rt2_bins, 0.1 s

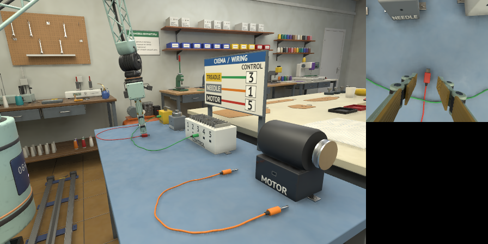R 613 258 54, 9 -2 -100, -20 -98 0, 55. Camera 358 -787 334, 42 88 -24, 90 -44 -4

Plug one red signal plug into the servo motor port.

0 128 128 122 128 128 128 201
